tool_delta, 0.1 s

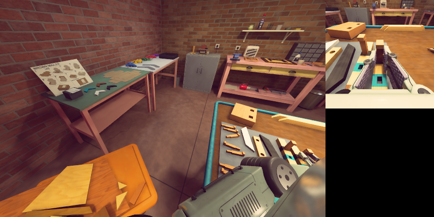R 723 513 304, 40 26 88, 91 0 -41, 16. Base. Head -29 36. Camera 577, 0 58 81, 100 0 0

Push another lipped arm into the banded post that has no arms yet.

R500500501500500500515 B500500500 E500500
